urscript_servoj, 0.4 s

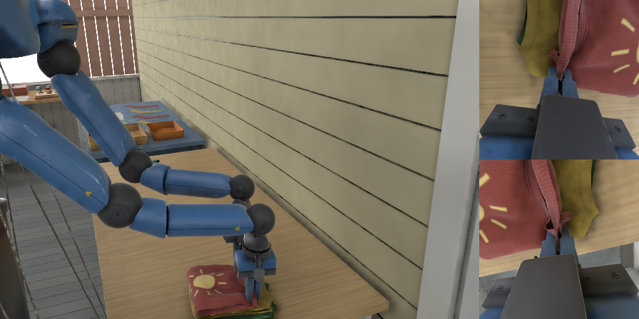R joints -12 35 48 6 -87 -91, 599 -83 70, -8 10 -99, 98 21 -6, 9. L joints -14 27 62 9 -89 -64, 569 56 70, -4 -15 -99, -98 -20 7, 9. Torso joints 777. Base. Camera 579 -1005 753, 0 95 -33, 100 -1 -3
servoj([-0.2036, 0.6174, 0.8309, 0.1111, -1.5134, -1.5853]) # right
rq_move(230) # right
servoj([-0.2474, 0.4724, 1.0754, 0.1582, -1.5480, -1.1153]) # left
rq_move(229) # left
set_torso([0.777])
set_base([0.000, 0.000, 0.0000])

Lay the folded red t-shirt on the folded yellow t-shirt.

servoj([-0.1957, 0.6498, 0.7748, 0.1216, -1.4584, -1.5999]) # right
rq_move(168) # right
servoj([-0.2552, 0.4921, 1.0484, 0.1211, -1.5068, -1.1137]) # left
rq_move(170) # left
set_base([0.000, 0.000, -0.0002])
